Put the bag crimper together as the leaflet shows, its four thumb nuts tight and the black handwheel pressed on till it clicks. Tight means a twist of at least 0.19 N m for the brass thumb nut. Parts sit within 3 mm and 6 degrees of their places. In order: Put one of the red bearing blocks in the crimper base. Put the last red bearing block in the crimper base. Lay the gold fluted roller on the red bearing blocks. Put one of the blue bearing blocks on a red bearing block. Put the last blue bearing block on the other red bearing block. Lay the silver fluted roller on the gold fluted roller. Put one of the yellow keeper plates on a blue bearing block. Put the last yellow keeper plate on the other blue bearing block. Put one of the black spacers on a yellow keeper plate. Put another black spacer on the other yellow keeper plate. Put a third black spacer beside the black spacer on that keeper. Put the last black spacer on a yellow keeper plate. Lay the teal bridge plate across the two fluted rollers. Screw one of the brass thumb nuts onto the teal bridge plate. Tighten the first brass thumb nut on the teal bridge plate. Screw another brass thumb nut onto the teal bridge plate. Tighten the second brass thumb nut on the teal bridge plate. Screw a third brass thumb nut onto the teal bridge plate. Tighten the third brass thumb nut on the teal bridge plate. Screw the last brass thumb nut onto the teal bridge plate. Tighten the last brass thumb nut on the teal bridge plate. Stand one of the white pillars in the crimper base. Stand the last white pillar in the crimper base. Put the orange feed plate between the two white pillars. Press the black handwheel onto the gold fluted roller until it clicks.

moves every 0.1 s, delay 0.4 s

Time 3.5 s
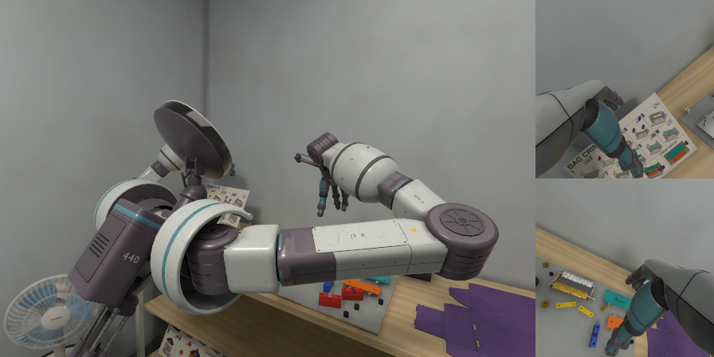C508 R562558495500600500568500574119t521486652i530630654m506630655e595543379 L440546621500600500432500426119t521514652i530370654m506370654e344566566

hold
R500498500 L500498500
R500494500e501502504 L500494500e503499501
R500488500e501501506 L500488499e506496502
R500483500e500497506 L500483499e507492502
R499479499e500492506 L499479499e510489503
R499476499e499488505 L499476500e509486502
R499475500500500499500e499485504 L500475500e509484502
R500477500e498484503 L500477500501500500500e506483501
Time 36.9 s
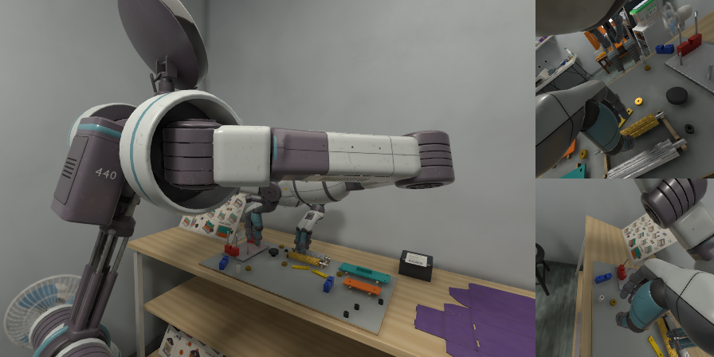C508 R492591498500600500456500590029t521533653i530583655m506582654e587505401 L546615540500600500555500583038t521471653i530413655m506413655e459543542

L501504499500499500500
L501509498
L501516497500499500500
L501520499
L500519499
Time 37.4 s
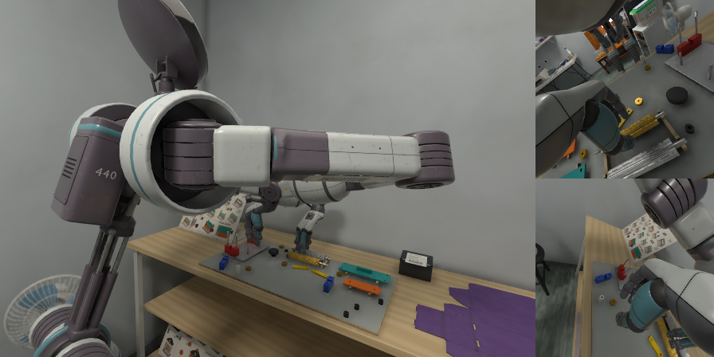C508 R492591498500600500456500590029t521533653i530583655m506582654e587506401 L546615539500600500555500583038t521471653i530413655m506413655e459544541

L500513500
L500506500
hold
hold
hold
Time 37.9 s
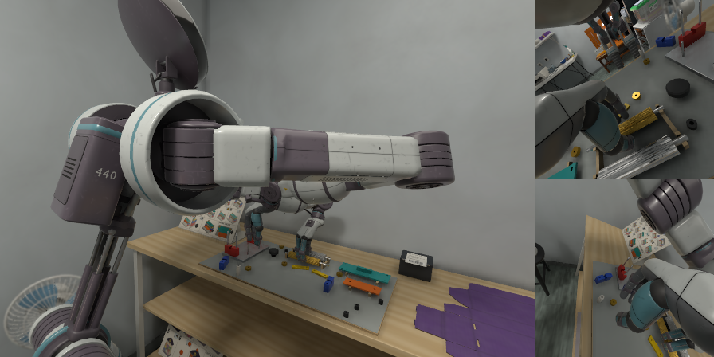C508 R492591498500600500456500590029t521533653i530583655m506582654e587506401 L546624539499600500554501584038t521471653i530413655m506413655e460548538

Lt500497500i500502500m500502500
Lt500494500i500505500m500505500
Li500505500m500505500
Lt500495500i500505500m500505500
Lt500496500i500502500m500501500
Lt500496500i500500499
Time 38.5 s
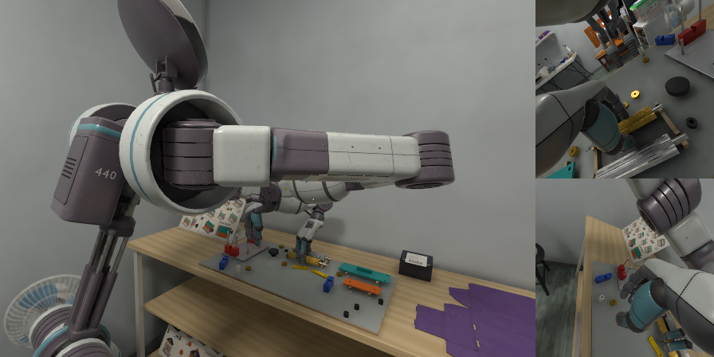C508 R492591498500600500456500590029t521533653i530583655m506582654e587506401 L546624539500600500554500584034t521469653i530415655m506415655e460548538

Lt500495499i500505499m500503499
Lt501484495i500512497m500508497
Lt503474491i500519495m500511496
Lt503472490i500520494m500512496
L500498501t503472490i499520494
L500487501t503472490m501512496
L497473502500498499500e490488513
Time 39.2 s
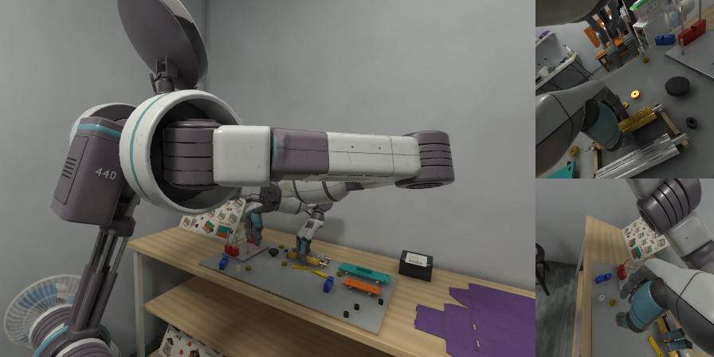C508 R492591498500600500456500590029t521533653i530583655m506582654e587506401 L546624538500600500554500584024t522463653i530419655m506418655e460548538

L487463506500491499500i500520493e473487525
L473462510500483500500e455493534
L462471514499477500500e441502536
L457479516499474500500e432505534
L455484517498472500500e428505530
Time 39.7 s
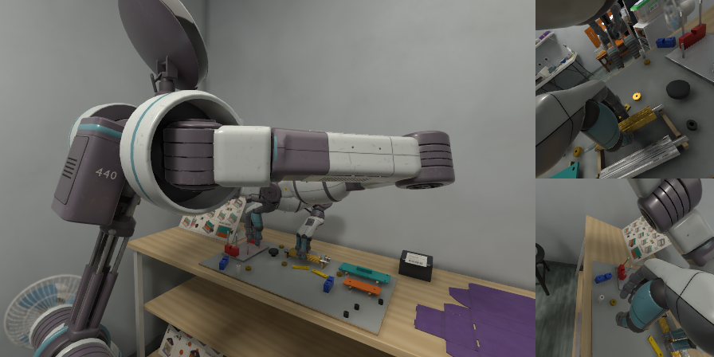C508 R493590498500600500456500590029t521533653i530583655m506582654e587505401 L546617539500600501552499585023t521463653i529420655m506419655e455544543

R500500500 L454485516498471500500e427503525
L455484517498471500500e426501520
L455484517499472500500e427498515
L454486516499472500500e427497511
L455484517499472499500e427493507
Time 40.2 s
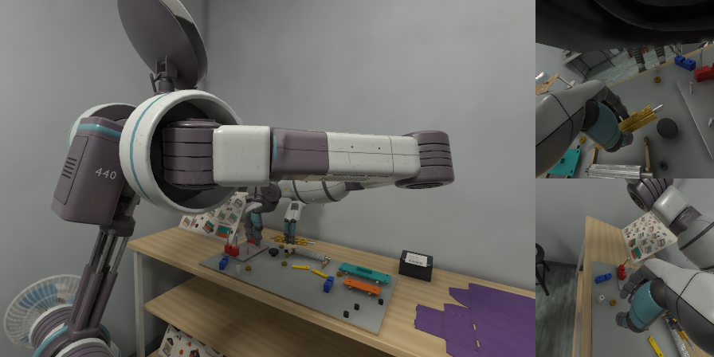C508 R492591498500600500456500590029t521533653i530583655m506582654e587506401 L526605546500600501511499599023t522463653i530420654m506419655e421545560

L455485517498471499500e427490503
L455485517499471500500e428488500
L454485516499472500500e430485496
L455486516499472499500e432483492
L457495516499473499500e436483489
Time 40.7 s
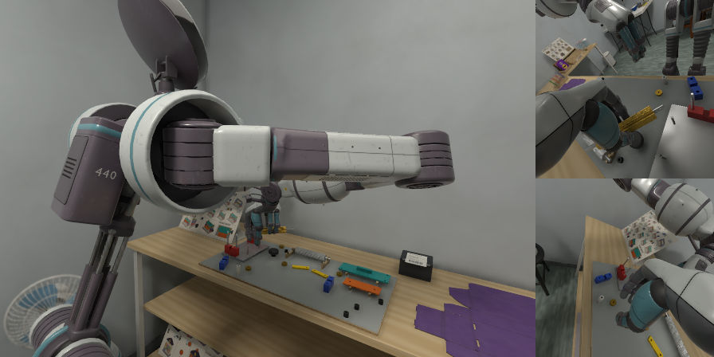C508 R492591498500600500456500590029t521533653i530583655m506582654e587505401 L503597555500600501461499592023t522463653i530420654m506419655e383542564

L462510513499477500500e446488487
L476530508500485500500e468499489
L491541505e489508493
L498543501e499514496
L501531500e503511498
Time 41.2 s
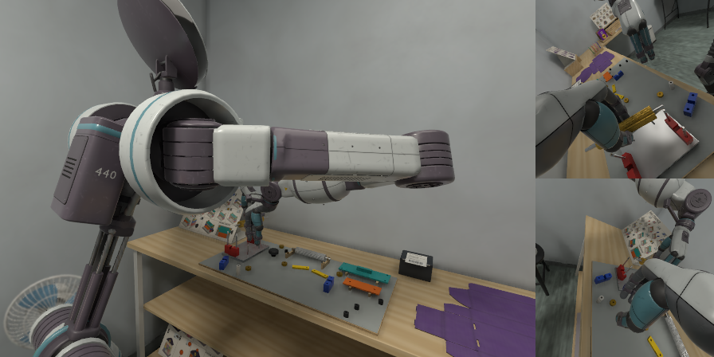C508 R492591498500600500456500590029t521533653i530583655m506582654e587506401 L480593563500600500421500562023t522463653i530420654m506419655e350535560

L500515500500500500500
hold
hold
hold
L501500499
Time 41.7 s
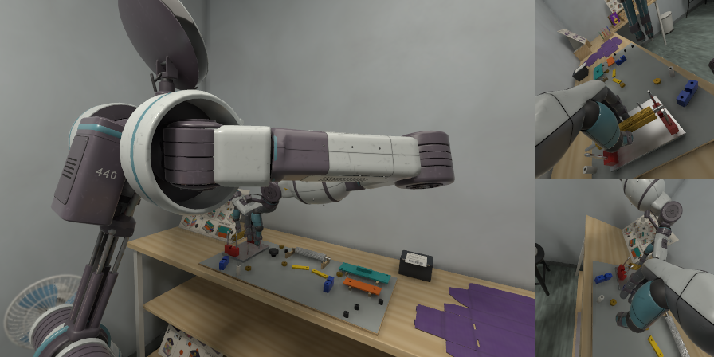C508 R493591499500600500456500590029t521533653i530583655m506582654e587505401 L476611565500600500416500554023t522463653i530420654m506419655e348539557

L501501498
L500501497501500499500
L500501497
L499501499
L500502500
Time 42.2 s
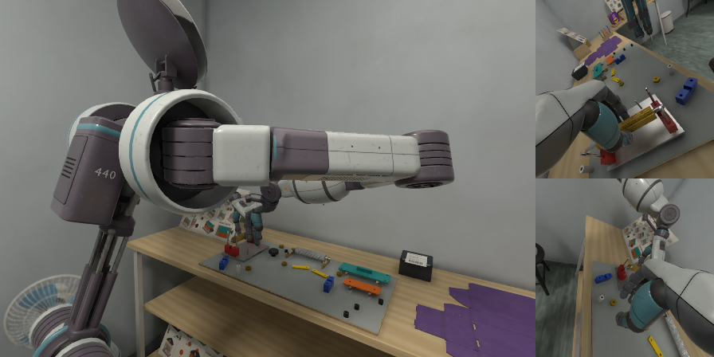C508 R492591498500600500456500590029t521533653i530583655m506582654e586505401 L475611564500600500416500554023t522463653i530420654m506419655e348539557

L500504500
L500505500
L500504500
L500503500
L500504499
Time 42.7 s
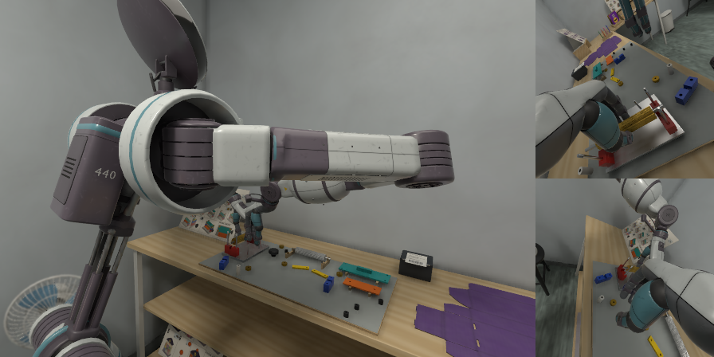C508 R492591498500600500456500590029t521533653i530583655m506582654e586505401 L476613564501600501416500554023t522463653i530420654m506419655e347540557

L500505499
L500504500
L500504500t504471489
L500504500
L500504500
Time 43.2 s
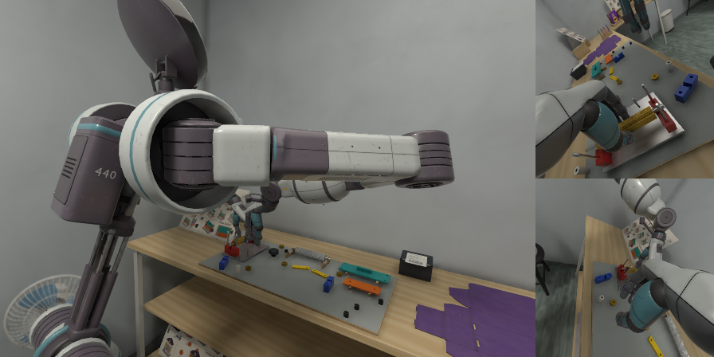C508 R492591498500600500456500590029t521533653i530583655m506582654e586505401 L475616563500600501416500554023t522463653i530420654m506419655e348541557

L500504500
L500504500
L500504500
hold
L500499500
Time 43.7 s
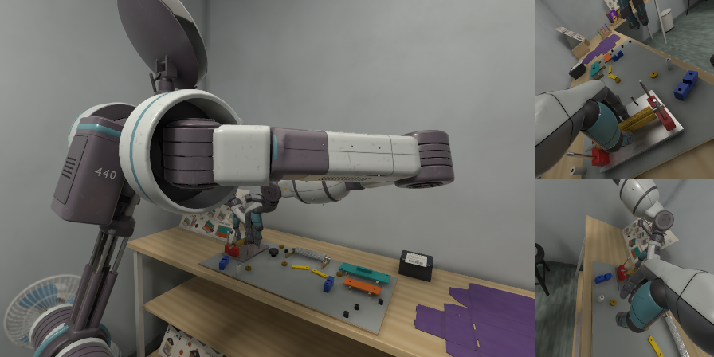C508 R492591498500600500456500590029t521533653i530583655m506582654e586505401 L476618564501600501416500554023t522463653i530420654m506419655e348542557

hold
hold
hold
hold
hold
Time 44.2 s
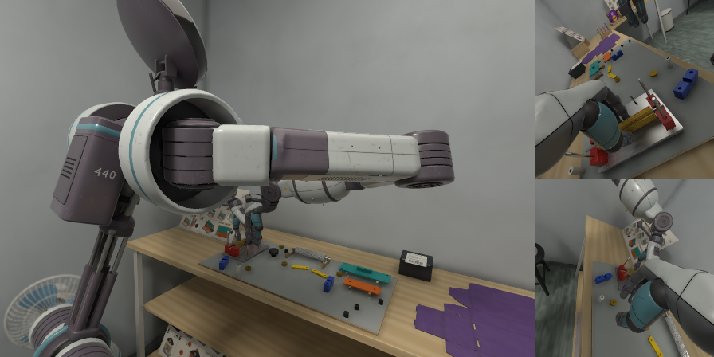C508 R492591498500600500456500590029t521533653i530583655m506582654e587505401 L476619564501600501416500554023t522463653i530420654m506419655e348543556

R511500493500504500500 Lt503475492i499516495m500509496
R523500485500508500500 L501500500t501489497i500507498m500504498
R534500477500512500500 Lt500501500i501500500m500499500
R540500473500514500500 Li500499500
R543500471500516500500e500500442 Lm500499500
R544500471500516500500 Lt500499500i500499500m500499500
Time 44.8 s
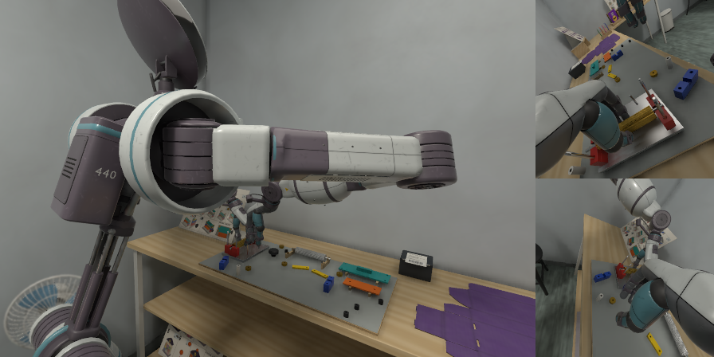C508 R497591496500600500461500592029t521533653i530583655m506582654e587506394 L476619564501600501416500554024t522463653i530420654m506419655e348542557

R543499471500516500500 Lt500501500i500498500m500498500
R543500471499516499500 L500498500t500505500i500494500m500494500
R544500472499515499500 L500487499t500507500i500494500
R544500472500515499500e487498449 L503475497
R544500471500516500500e485497450 L514471488t500502500
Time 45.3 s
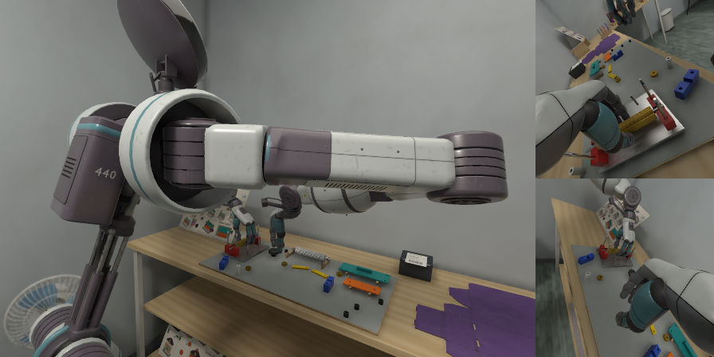C508 R519591481499600500488500599029t521533653i530583655m506582654e587507363 L476619564501600501416500554028t522466653i531418655m506417655e349543556

R543500471500516500500e483499453 L526474476i499500500
R544500471499516499500e482502458 L535487468499499501500
R545500472499515499500e482500460 L540495465
R544501472499515500500e482499462 L540503462
R544500472500516500500e481499465 L540502463500499500500
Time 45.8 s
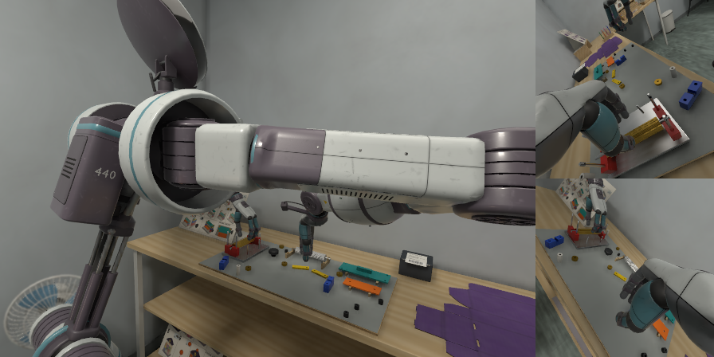C508 R542591466499600500517500599029t521533653i530583655m506582654e580507336 L481609558501600501416500554040t522472653i530412655m506412655e351541558

R543498471500516499500 L540501464
R542500472500515499500 L540502463500499499500
R535501477500512499500 L540502462500499499500
R525500484500509499500 L541502463e542511499
R514500492499505499500 L540502463500499500500
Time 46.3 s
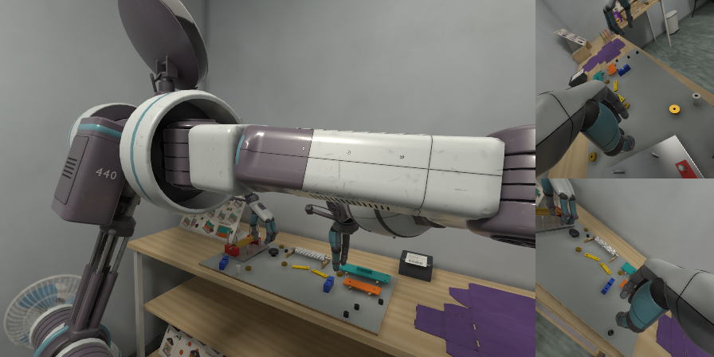C508 R565590451499600500544500590029t521533653i530583655m506582654e570507316 L502608540499600500415499553040t522472653i530412655m506412655e370547561

R505500497499502500500 L540502463
R500500500 L539503463500499500500
L540502463500499499500
L540501463500499499500e545509490
L540501463500499499500e545507488
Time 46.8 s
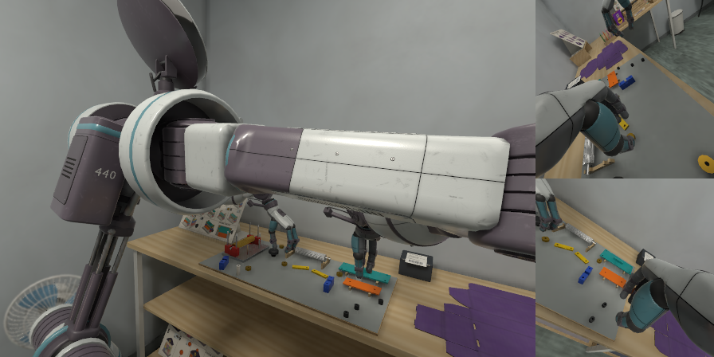C508 R577591444499600500556500583029t521533653i530583655m506582654e566508310 L524609521499600500414499551040t522472653i529412655m506412655e393554560

L540501463500499499500e545507485
L540502463500498499500e545508483
L540503463
L538505464
L529509473
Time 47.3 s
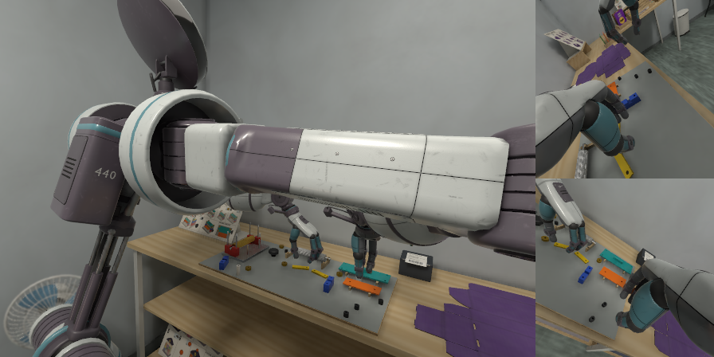C508 R577590444500600500556501583029t521533653i530583655m506582654e566507310 L545610502499600500413499549040t522472653i529412655m506412655e417559554

L518513483
L507510493500499499500
hold
hold
hold
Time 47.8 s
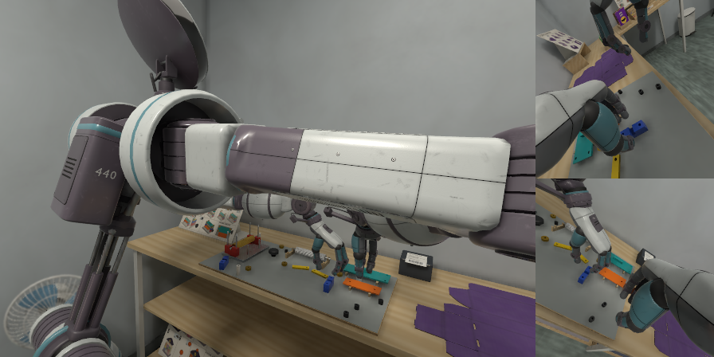C508 R577591444499600500556501583029t521533653i530583655m506582654e566508310 L562614486499600500412499548040t522472653i529412655m506412655e436563545

L500505499t500498500i500502500m500502500
L499511499t500497500
L499517499501501500500t500489498i500507499m500504499
L499520500t500499500i500501500m500501500
L499519500
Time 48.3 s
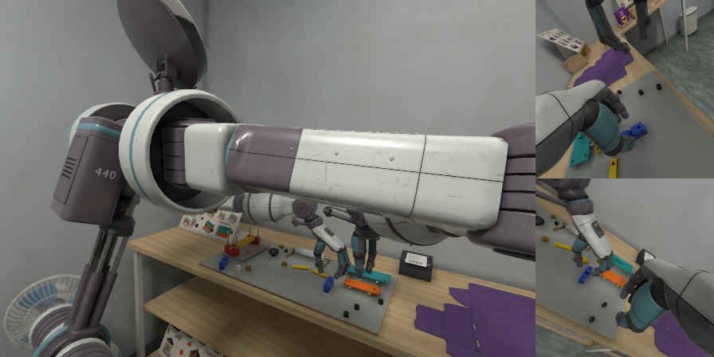C508 R577590444499600500556500583029t521533653i530583655m506582654e566508310 L562616485500600500412500548038t522471653i529413655m506413655e436564544

L499514500
L500506500
hold
hold
L500500500
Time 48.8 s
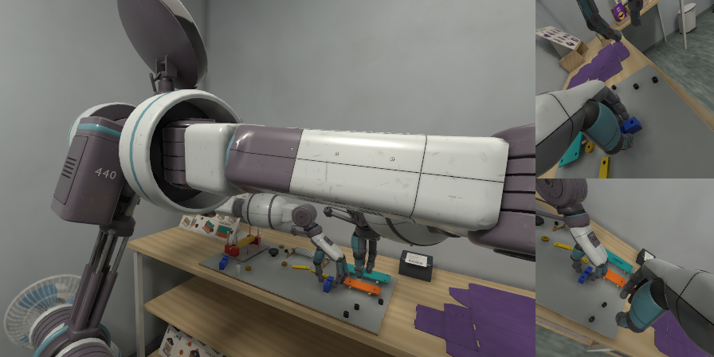C508 R577590444499600500556501583029t521533653i530583655m506582654e566508310 L562624485500600501412499548034t522469653i529415655m506414655e435568542

Lt500499500i500502500m500502500
Lt500496500i500505500m500506500
hold
Lt500496500i500505500m500506500
Lt500496500i500505500m500506500
Lt499496500i500505500m500506500
Lt499496500i500505500m500506500
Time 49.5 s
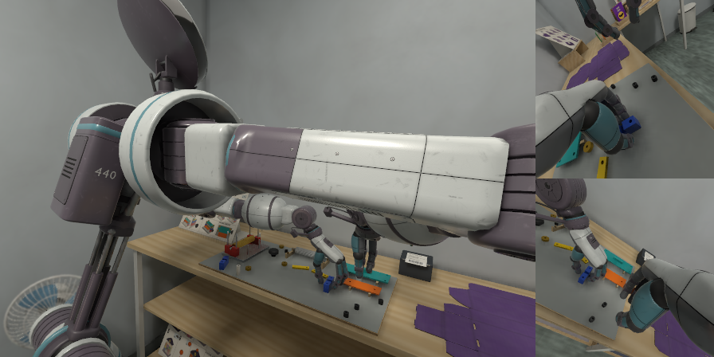C508 R577590444499600500556501583029t521533653i530583655m506582654e566508310 L562625485500600501412500548026t522466653i529419655m506420655e435568542

Lt500496500i500505500m500506500
Lt500497499i500502499m500502499
Lt501489497i500506498m500503498
Lt502482494i500509496m500505496
Lt502481494i500511496m500506497
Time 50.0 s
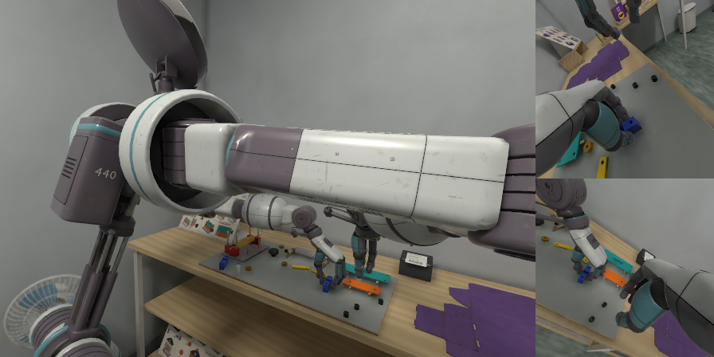C508 R577590444499600500556501583029t521533653i530583655m506582654e566508310 L562624485500600501412500548017t521463654i529425655m506426656e435568542

L500498501500499500500t501481494i500512496m500507497
L496489506500497500500t501482495e495493507
L490480513500494500500
L481477526500489499500
L472481537500484500500
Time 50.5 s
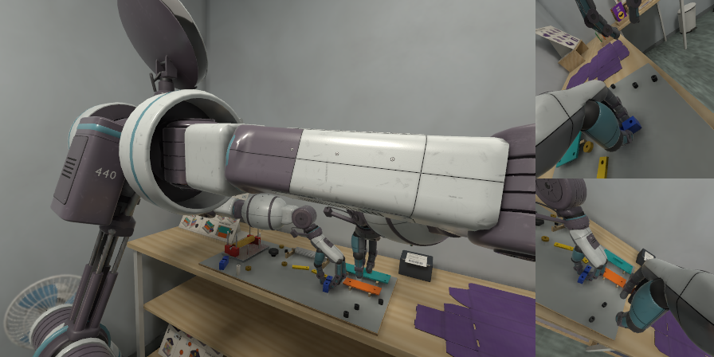C508 R577590444499600500556501583029t521533653i530583655m506582654e566508310 L562624485500600501412499548015t522461653i530425654m506426654e435568542

L467483544500481500500
L467483544500481500500e456493517
L467485544500481500500e457492515
L468485543500481500500e459492513
L467486543500480501500e460493511
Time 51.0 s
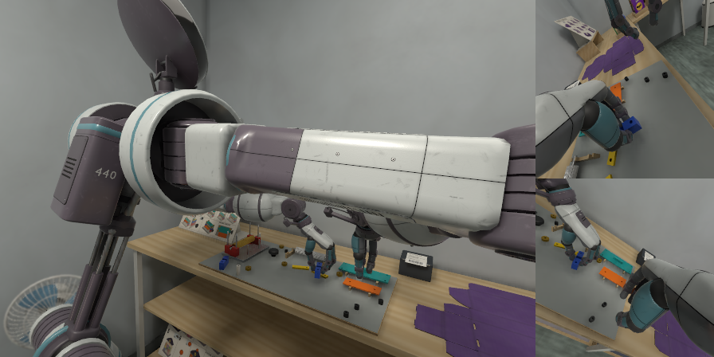C508 R577590444499600500556500583029t521533653i530583655m506582654e566508310 L551614500500600501404500527015t522461653i530425654m506426655e420565550

L467485544500480501500e462492509
L468484545500481501500e463490508
L468485544500481501500e464490507
L467485543500481500500e465489506
L467485543501481500500e466488505
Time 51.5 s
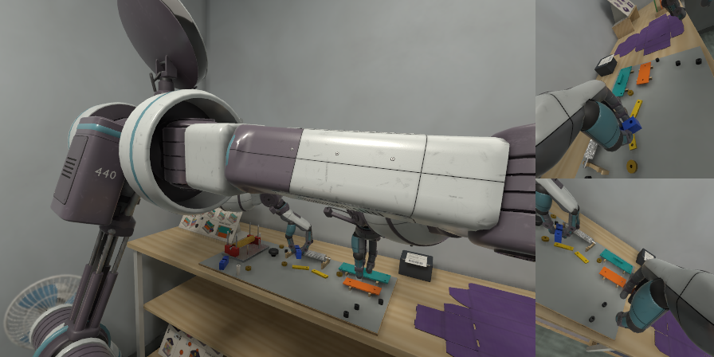C508 R577590444499600500556500583029t521533653i530583655m506582654e566508310 L533606523500600500400500492015t522461653i530426654m506426655e398561556

L467484544501480501500e469487504
L468484544500480501500e471486503
L468485544500481501500e472487503
L468485544501481501500e473487502
L468485544501481501500e475486502
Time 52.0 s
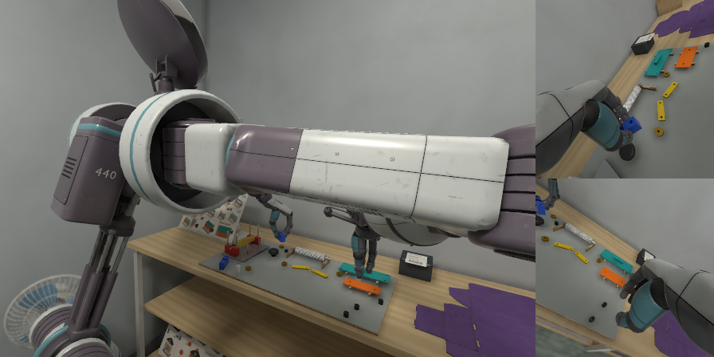C508 R577590444499600500556500583029t521533653i530583655m506582654e566508310 L514597548500600500411500454015t522461653i530426654m506426655e379555559

L468484544500480500500e476485501
L467488544500480500500
L469492542501482501500
L478506529501487501500
L489517514500493501500
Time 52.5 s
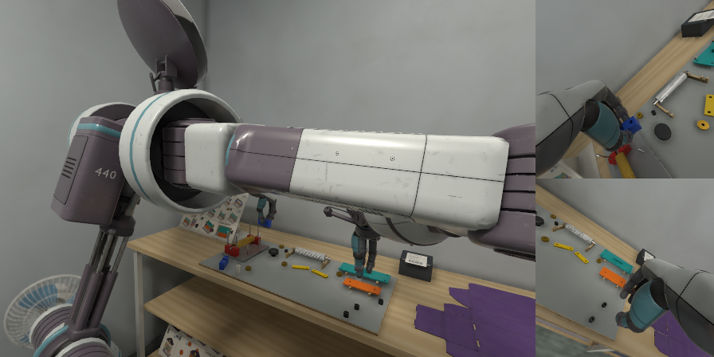C508 R577591444499600500556500583029t521533653i530583655m506582654e566508310 L498590569500600500430500429015t522461653i530426654m506426655e364548559

L497515504
L500505501
L500501500501500500500
hold
hold
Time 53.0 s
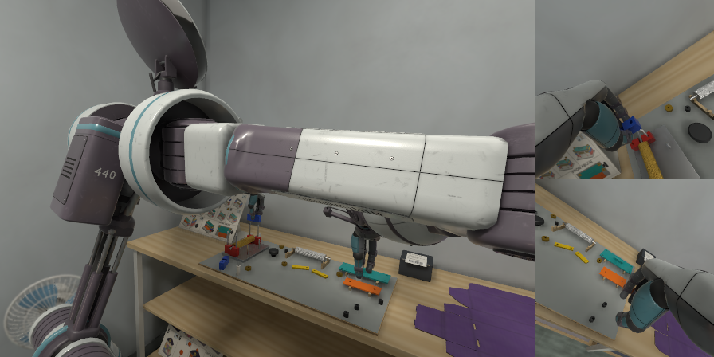C508 R577591444499600500556501583029t521533653i530583655m506582654e566508310 L489593581500600500446500416015t522461653i530426654m506426655e358547558

hold
L501500500500501500500
L501500500500502500500
L501500500499503500500
hold
L500501500499502500500
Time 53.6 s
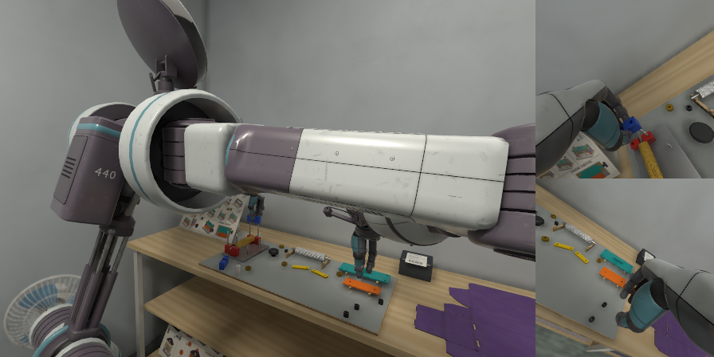C508 R577590444500600500556501583029t521533653i530583655m506582654e566508310 L489593581500600500445500416015t522461653i530426654m506426655e358547558

L500501501500502500500
L500502501
L501502500
L500504499
L500504500
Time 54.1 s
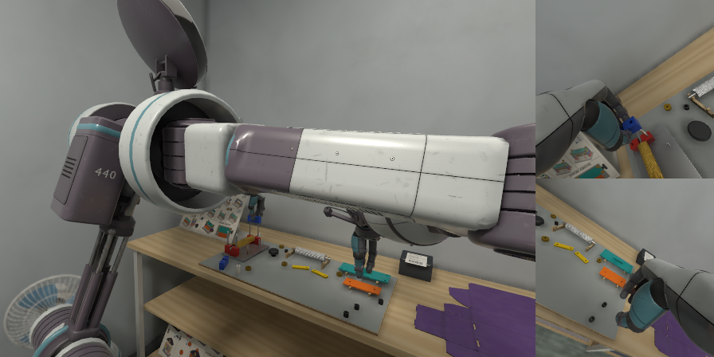C508 R577590444499600500556501583029t521533653i530583655m506582654e566508310 L489594581500600499442499419015t522461653i530426654m506426655e357547558

L500505500
L500505500
L500506500
L500505500
L500505500
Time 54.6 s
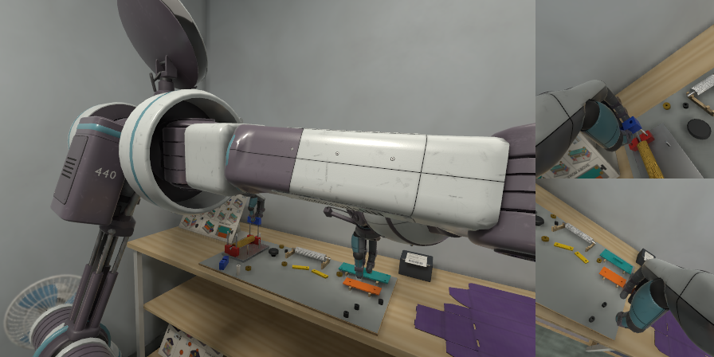C508 R577590444499600500556501583029t521533653i530583655m506582654e566508310 L489595581500600499442499419015t522461653i530426654m506426655e357548558

L500505500
L500506499e499498500
L500505499e499498501
L500503500
hold
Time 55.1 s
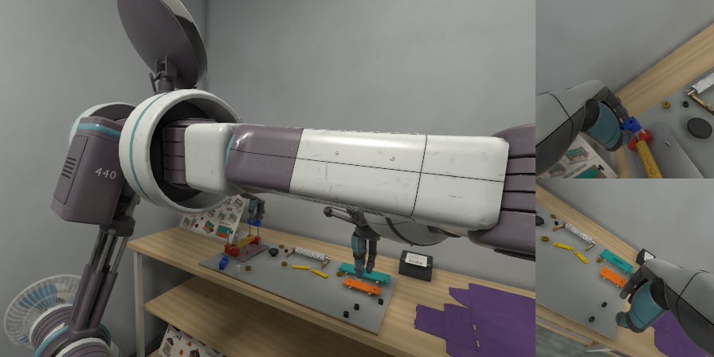C508 R577590444499600500556501583029t521533653i530583655m506582654e566508310 L489598582500600499442500419015t522461653i530426654m506426655e357549557

hold
hold
L500506500
L500512500
L500519500
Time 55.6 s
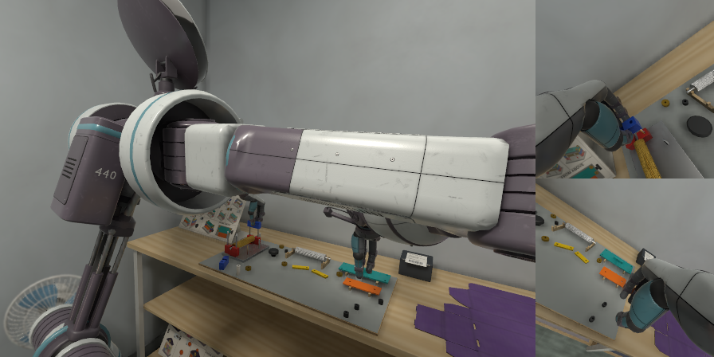C508 R577590444500600500556500583029t521533653i530583655m506582654e566508310 L489600581500600499442499419015t522461653i530426654m506426655e357548557

L499522500
L499522500
L500517500
L500511500
L500506500
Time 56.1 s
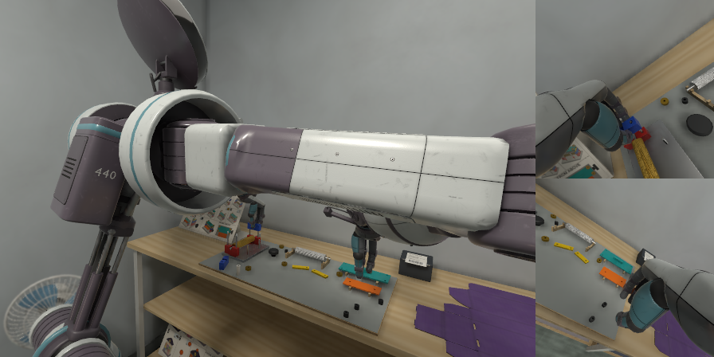C508 R577590444499600500556501583029t521533653i530583655m506582654e566508310 L489606581500600499442499419015t522461653i530426654m506426655e357551556

hold
L500501500
hold
hold
Lt501491498i500506499m500504499
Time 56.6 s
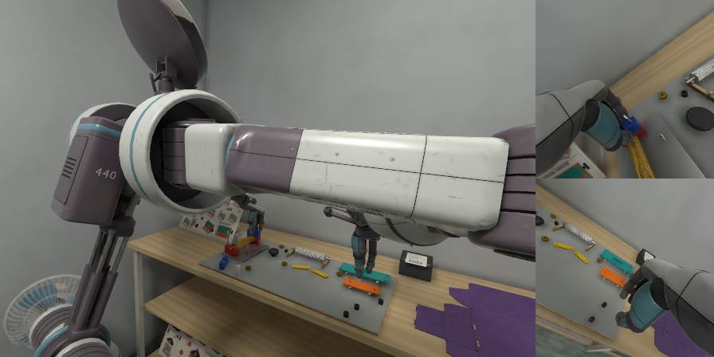C508 R577590444500600500556500583029t521533653i530583655m506582654e566508310 L489612581500600499442499419015t522461653i530426654m506426655e357553555

Lt500499500i500501500m500501500
Lt500501500i500499500m500499500
hold
Lt500500499i500499500m500499500
Lt500501500i500499500m500498500
Lt500505500i500495500m500494500
Lt500506500i500493499m500492499
Lt500504500i500495500m500494500
Lt500501500
L500493500t500499500
